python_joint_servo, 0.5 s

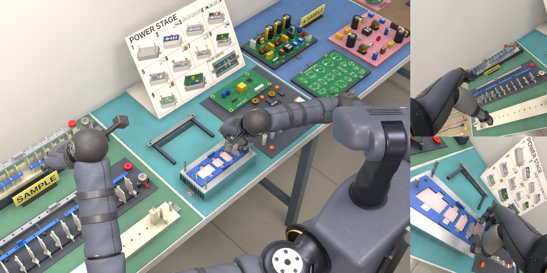R joints 65 27 -70 109 34 -101 61, 534 -93 70, -5 -21 -98, 100 4 -6, 18, tips 17 24 107, 17 68 108, 7 45 65, -10 42 57, -22 41 52. L joints 98 67 -59 93 74 -97 30, 540 422 352, 0 0 -100, -99 -17 0, 96, tips 15 12 123, 21 -106 124, 4 -106 125, -13 -107 122, -28 -104 102. Torso joints 628. Base. Camera -208 688 1333, 49 -44 -75, -65 -76 1
right.servo_j([1.129, 0.480, -1.229, 1.908, 0.600, -1.763, 1.062])
right.gripper.move(0.018)
right.move_thumb(0.017, 0.024, 0.107)
right.move_index(0.017, 0.068, 0.108)
right.move_middle(0.007, 0.045, 0.065)
right.move_ring(-0.010, 0.042, 0.057)
right.move_little(-0.022, 0.041, 0.052)
left.servo_j([1.713, 1.166, -1.035, 1.632, 1.291, -1.694, 0.531])
left.gripper.move(0.096)
left.move_thumb(0.015, 0.012, 0.123)
left.move_index(0.021, -0.106, 0.124)
left.move_middle(0.004, -0.106, 0.125)
left.move_ring(-0.013, -0.107, 0.122)
left.move_little(-0.028, -0.104, 0.102)
torso.move(0.628)
base.move(0.000, 0.000, 0.000)

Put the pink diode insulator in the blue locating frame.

right.servo_j([1.103, 0.478, -1.247, 1.895, 0.570, -1.737, 1.069])
right.gripper.move(0.002)
right.move_thumb(0.017, 0.026, 0.105)
right.move_index(0.018, 0.064, 0.106)
right.move_little(-0.021, 0.041, 0.052)
